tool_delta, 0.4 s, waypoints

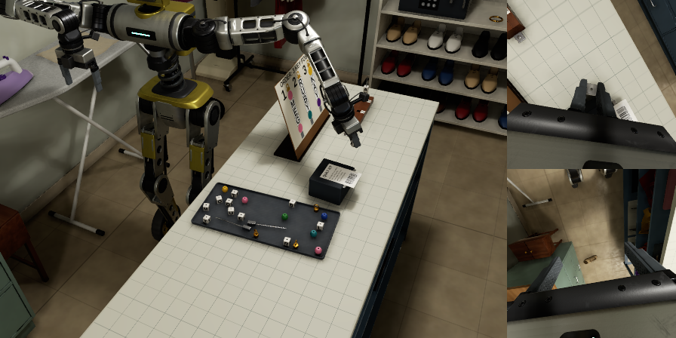R -572 781 1379, 0 100 0, 91 0 -41, 110. L 298 977 1292, 37 92 11, 30 0 -96, 17. Base. Camera 1113, -2 64 77, 100 4 0

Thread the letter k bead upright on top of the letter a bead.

R500500500 L555416526513507474494 B500500500
